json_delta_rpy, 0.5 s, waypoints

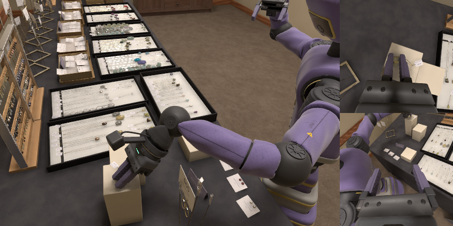R 272 -84 377, 4 90 -44, 99 -8 -8, 68. L 431 511 167, 44 55 -71, 78 -62 1, 12. Camera 216 745 614, 31 -70 -64, -90 -44 4

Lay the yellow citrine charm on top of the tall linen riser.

{"right": {"position": {"x": -0.2, "y": 0.2, "z": 0.0}, "rotation": {"roll": 0.1, "pitch": -0.1, "yaw": 0.0}}, "left": {"position": {"x": 0.2, "y": -0.8, "z": -0.3}, "rotation": {"roll": 0.0, "pitch": 0.1, "yaw": 0.0}, "grip": 0.42}}
